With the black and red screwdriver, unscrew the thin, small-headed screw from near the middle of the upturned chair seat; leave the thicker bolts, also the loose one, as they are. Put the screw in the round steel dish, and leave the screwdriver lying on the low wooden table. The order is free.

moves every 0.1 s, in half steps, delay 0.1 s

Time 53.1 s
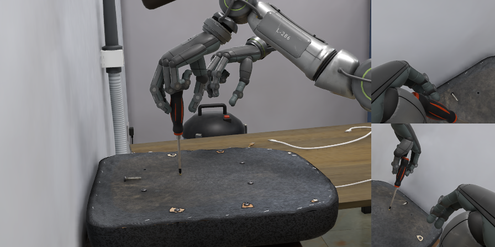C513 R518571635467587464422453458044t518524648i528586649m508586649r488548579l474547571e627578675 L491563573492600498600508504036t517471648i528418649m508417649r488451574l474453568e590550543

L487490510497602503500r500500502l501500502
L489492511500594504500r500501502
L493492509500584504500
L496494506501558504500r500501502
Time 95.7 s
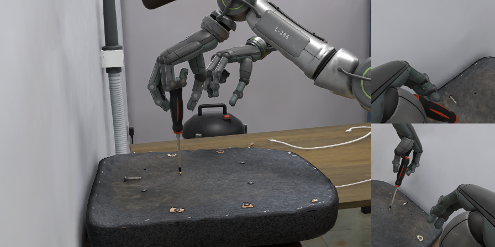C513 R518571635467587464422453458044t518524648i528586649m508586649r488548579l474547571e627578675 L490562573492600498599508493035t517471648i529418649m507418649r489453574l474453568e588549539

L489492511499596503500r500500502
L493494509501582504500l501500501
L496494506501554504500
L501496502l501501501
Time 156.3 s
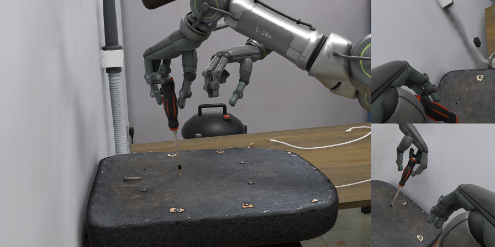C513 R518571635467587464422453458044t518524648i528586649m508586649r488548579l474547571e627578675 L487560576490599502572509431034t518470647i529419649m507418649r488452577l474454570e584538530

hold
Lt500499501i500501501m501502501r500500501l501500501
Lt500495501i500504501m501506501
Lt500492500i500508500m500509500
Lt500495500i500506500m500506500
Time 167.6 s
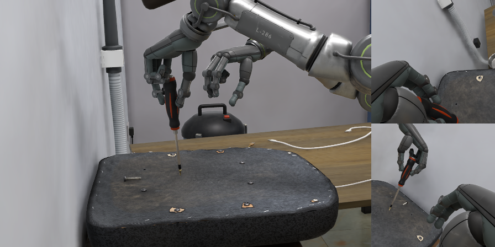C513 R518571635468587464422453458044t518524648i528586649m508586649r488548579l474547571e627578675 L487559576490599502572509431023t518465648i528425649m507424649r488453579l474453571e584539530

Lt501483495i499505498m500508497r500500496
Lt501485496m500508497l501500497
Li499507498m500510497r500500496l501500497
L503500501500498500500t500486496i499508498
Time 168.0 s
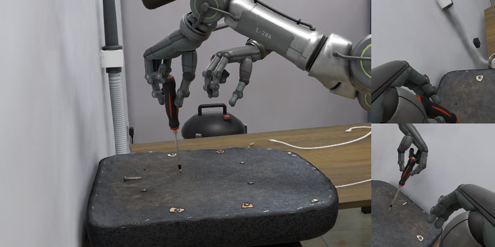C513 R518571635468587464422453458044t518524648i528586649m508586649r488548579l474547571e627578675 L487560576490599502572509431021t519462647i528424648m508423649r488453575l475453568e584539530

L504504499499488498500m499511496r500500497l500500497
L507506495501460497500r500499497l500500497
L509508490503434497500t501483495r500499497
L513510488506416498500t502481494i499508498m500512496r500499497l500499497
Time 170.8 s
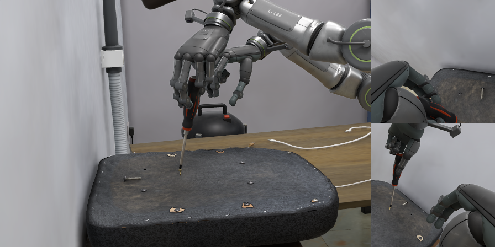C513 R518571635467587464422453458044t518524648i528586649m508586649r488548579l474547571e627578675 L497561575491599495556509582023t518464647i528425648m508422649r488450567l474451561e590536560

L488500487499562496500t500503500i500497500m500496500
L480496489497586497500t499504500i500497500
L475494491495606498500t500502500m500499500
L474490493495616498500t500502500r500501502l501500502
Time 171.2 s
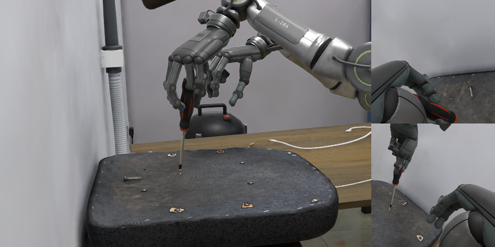C513 R518571635467587464422453458044t518524648i528586649m508586649r488548579l474547571e627578675 L495561573492600497582508557029t517467647i528422648m508419649r488450567l474451561e591546553

L476488499494616500500m499500500r500502503l501500503
L478488505496614501500i500499500r500501507l501501503
L483490507497608503500t500502501r500501505l501502507
L487492510497602503500
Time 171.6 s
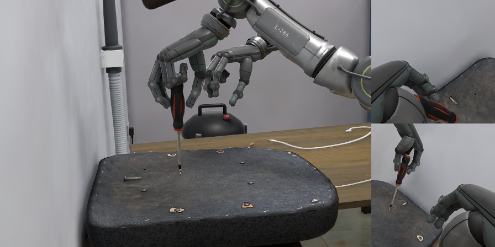C513 R518571635467587464422453458044t518524648i528586649m508586649r488548579l474547571e627578675 L490560573492600498599508492031t517469647i528420648m507419649r488452570l474452563e588549539

L489492511499596503500r500500502
L493494509499580503500i500499501r500500502
L498494505501550504500r500500502l500500501
Lr500500502
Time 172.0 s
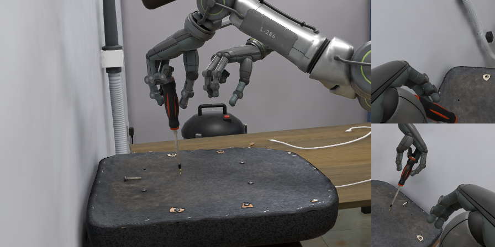C513 R518571635467587464422453458044t518524648i528586649m508586649r488548579l474547571e627578675 L487560575491600500578507438034t517470648i528419649m507418649r489452575l475453569e584540531

L503496501503506501500r500500502l500500501
hold
hold
hold
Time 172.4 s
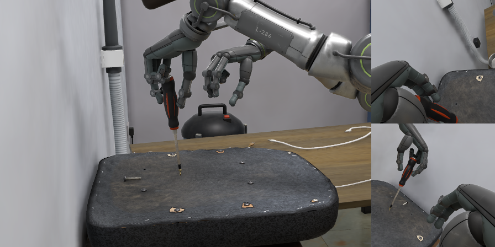C513 R518571635467587464422453458044t518524648i528586649m508586649r488548579l474547571e627578675 L487559576490599502572509431034t517470648i528419649m507418649r489452577l474453570e584538530

Lt501496500i500504500m500503500r500500501
L504498499t501494500i500506500m500506500
Li500506500m500509500
Lt500495500i500506500m500505500
Lt500497499i500502499m500501499
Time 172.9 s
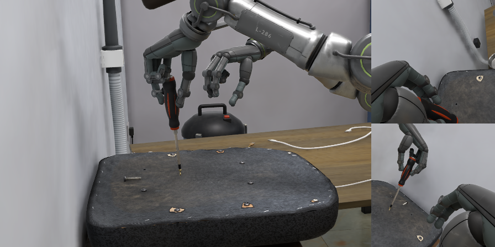C513 R518571635467587464422453458044t518524648i528586649m508586649r488548579l474547571e627578675 L487559576490599503572509431025t518467649i528425650m507423650r489452578l474453570e584538530

Lt501486496i499505498m500505497r500500498l501500499
Lt502476492i499509496m500510495r500500496l501500497
Lt502478493
L503498501t502482495i499508498m500509497r500500496l501500497
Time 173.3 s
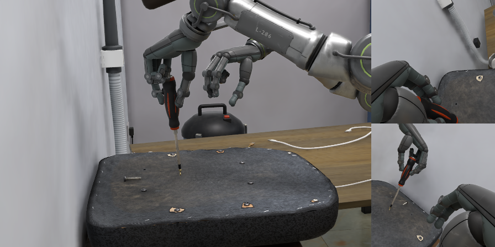C513 R518571635468587464422453458044t518524648i528586649m508586649r488548579l474547571e627578675 L487560576490599502572509431022t518464648i528426649m508423649r489452576l475453568e584538530

L503500501r500500497l501499497
L504504499500488500500r500500497
L509506494501460497500r500499497l500500497
L511508489503434497500t502481494i498509497m499510496r499499497l500500497
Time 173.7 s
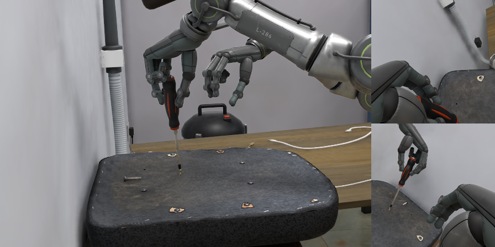C513 R518571635467587464422453458044t518524648i528586649m508586649r488548579l474547571e627578675 L487560576490599502574509434022t518464648i528426649m508423649r489452572l476452565e584539530

L513510488503416497500t503479493i498510497m499511496r499499497
L515510490504404499500t504476492i498511496m499513495r499499497l500499498
L520508490506396498500t507475492
L525508492506388500500r500499498l500499499
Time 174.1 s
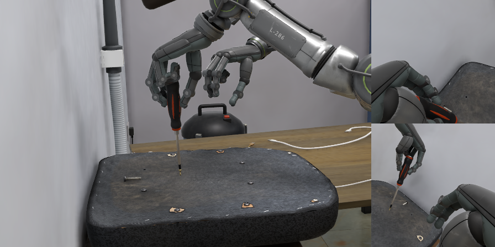C513 R518571635467587464422453458044t518524648i528586649m508586649r488548579l474547571e627578675 L489560574491600500597509477021t514463647i528427648m507423649r488451568l475452562e587547534

L528508495506384500500i498511497r500498499l500499499
L530508501504382500500
L533508506503382501500
L530508510501400502500
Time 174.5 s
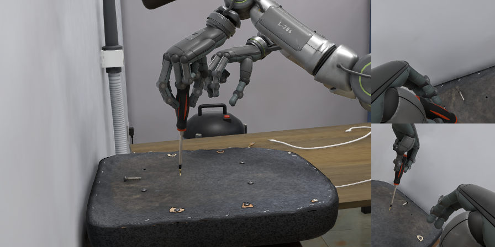C513 R518571635467587464422453458044t518524648i528586649m508586649r488548579l474547571e627578675 L493560573491600500589508544021t515463647i528427649m507423649r488450567l474451561e590549547

L522508511499424503500t509475492r500499499
L515508509498444501500
L510508509499454498500
L510508509499458498500
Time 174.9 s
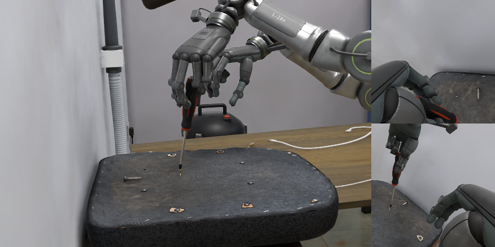C513 R518571635467587464422453458044t518524648i528586649m508586649r488548579l474547571e627578675 L497560574490599496561509579021t516463647i528427649m507424649r488449567l474451561e590540558

L510508509499458498500
L510508504500466500500
hold
L507508497
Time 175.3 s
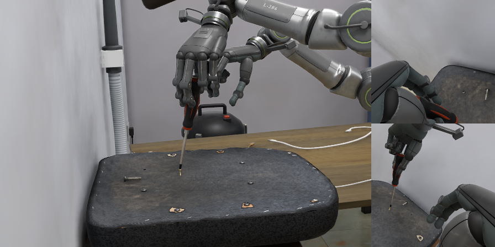C513 R518571635467587464422453458044t518524648i528586649m508586649r488548579l474547571e627578675 L498560576491599494542509590021t516463647i528426649m507424649r488449567l474451561e590526564

hold
Lt509475491i498512496
Lt509476492
L504508494499508498500t504488497i499506498m500506498
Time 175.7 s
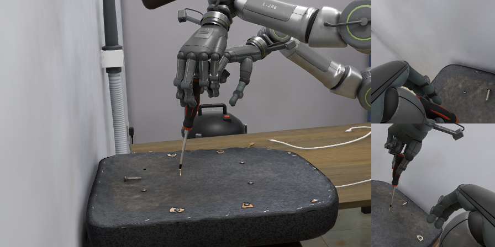C513 R518571635467587464422453458044t518524648i528586649m508586649r488548579l474547571e627578675 L498560576491599494540509591021t517463647i529426649m507424649r488449567l474451561e590524565

L501508491499522498500t499500500i499500500m500499500
L499508487499532498500t499501500
L497506486499538498500i500499500m500499500
L495502487499542498500t501500500i500499500m500499500
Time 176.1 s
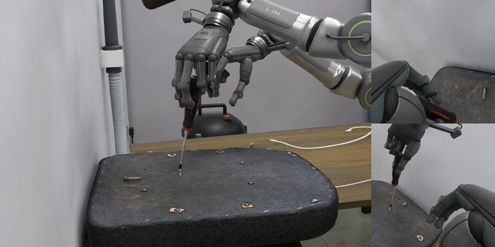C513 R518571635468587464422453458044t518524648i528586649m508586649r488548579l474547571e627578675 L497561575492600495552509585024t515465648i528425649m507422649r488449566l474451561e590532562

L495498487499542498500t500501500i500499500m500498500
L493496488499554498500t500504500i500496500m500495500
L485496489497576499500t500505500i500496500m500496500
L478494489497598497500i500496500m500499500r500500501
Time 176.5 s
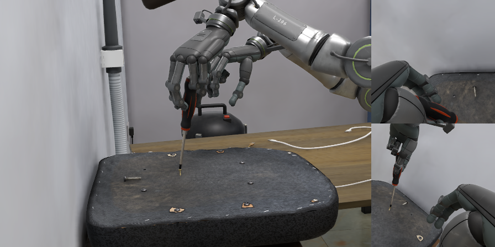C513 R518571635467587464422453458044t518524648i528586649m508586649r488548579l474547571e627578675 L496561574492600497574508567029t516468648i528422649m507419649r488449566l474451561e590542556

L473492492495612498500t501501500r500501502l501503503
L475488497496616500500m500501500r500503507l501502506
L478488505494614502500t501500500r500502505l500501505
L481490507496610501500t501500500l500500503
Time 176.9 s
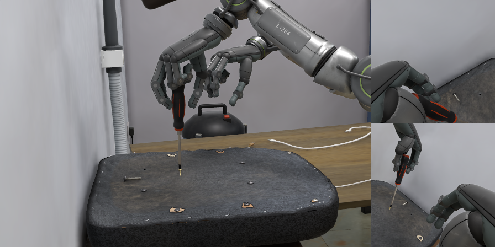C513 R518571635467587464422453458044t518524648i528586649m508586649r488548579l474547571e627578675 L491560573492600498599508507033t517470648i528419649m507419649r488451571l475453565e589549543

L485492510497604503500r500500502l500500502
L489492509499598503500r500500502
L491494510499590503500r500500502l500500502
L494494507501562502500r500500502l501500502
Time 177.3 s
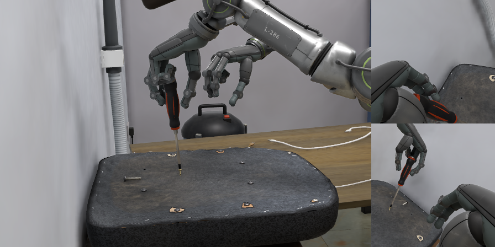C513 R518571635467587464422453458044t518524648i528586649m508586649r488548579l474547571e627578675 L488560575491600500584508447033t517470648i528419649m507419649r489451574l474453567e586544533

L500494504503532501500r500500502
L503496501503510501500r500500502l501500502
Lr500500502
hold
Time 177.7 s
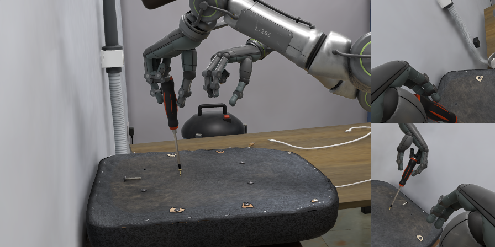C513 R518571635467587464422453458044t518524648i528586649m508586649r488548579l474547571e627578675 L487559576490600502572508431033t517470648i528419649m507419649r489451576l475453570e584538530

Lr500501502l500500501
Lt501496500i500504500m500504500
Lt501493500i500507500m500507500
Lt500490500i500507500m500510500
Lt500497500i500505500m500505500
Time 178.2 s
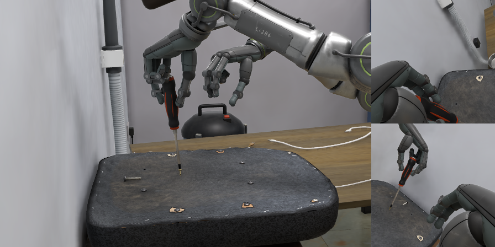C513 R518571635468587464422453458044t518524648i528586649m508586649r488548579l474547571e627578675 L487559576490599502572509431025t518466648i528424649m507423649r489452579l475453571e584538530

Lt500499500i500501500m500501500
Lt501489497i499504499m500505497r500500498l500500498
Lt502478493i498508497m500510495r500500496l500500497
Lt503473491i498512496m500513494l501500497
L504500500t502476492r500500496l501499497
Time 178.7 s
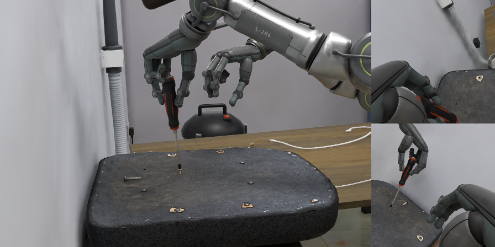C513 R518571635468587464422453458044t518524648i528586649m508586649r488548579l474547571e627578675 L487559576490600502572509431020t518463648i528427649m507424649r489452576l474453569e584538530

L504502500500498500500t501483494i499508497m500511496r500500497l501499497
L506504498500478500500t501483495r500500497l501499497
L508506493502450499500t501482494m499511496r499500497l500499497
L511508489504426499500t502478493i498509497m499512495r499499497
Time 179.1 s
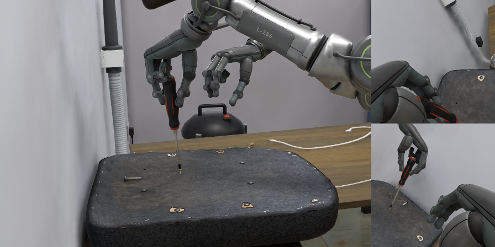C513 R518571635467587464422453458044t518524648i528586649m508586649r488548579l474547571e627578675 L487560575490600502576509436019t518464648i528428648m508425649r489452572l475452565e584539530

L515510490506410498500t503475492i498510497m499513495r500499497l500500497
L517508489506400498500t505474491m499514494r500499497l500499497
L520508492506394498500
L525508492504386499500t506474491r500499498
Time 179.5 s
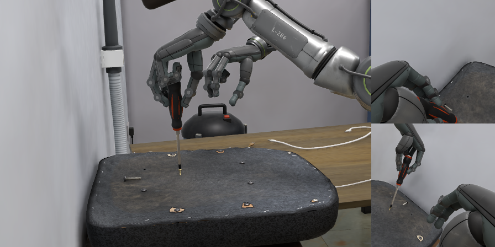C513 R518571635467587464422453458044t518524648i528586649m508586649r488548579l474547571e627578675 L490560573491600501598509484019t516463647i528429648m507425649r488451569l474451562e587548535

L529510497504382500500
L531510503503380501500
L531508507503388501500t506474491m500514495r499498499
L525508509501410502500
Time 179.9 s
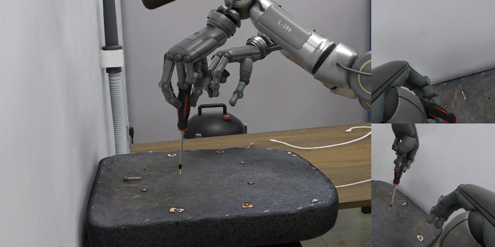C513 R518571635467587464422453458044t518524648i528586649m508586649r488548579l474547571e627578675 L494560573491600499586508551018t516463647i528429648m507425649r488450568l474451561e590548548

L519508510498432501500
L515508509497448499500
L512508508499456498500
L510508509499458498500
